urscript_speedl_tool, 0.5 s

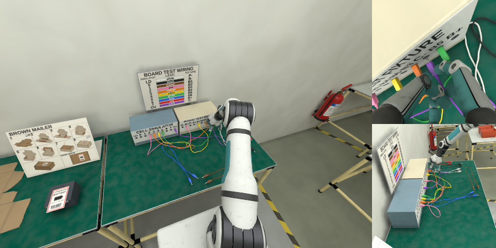R 197 795 857, -16 86 49, 27 51 -81, 39, tips 0 28 100, 11 -1 143, 16 22 109, -16 22 108, -12 -1 144. Base. Camera 1732, 0 68 73, 100 0 0

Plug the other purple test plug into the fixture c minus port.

speedl(in_tool([0.000, -0.014, 0.009, 0.00, 0.00, 0.00]), a=5)
rq_move(191)
set_thumb([0.000, 0.000, 0.000])
set_index([0.000, 0.000, 0.000])
set_middle([0.000, 0.000, 0.000])
set_ring([0.000, 0.000, 0.000])
set_little([0.000, 0.000, 0.000])
set_base([0.000, 0.000, 0.000])
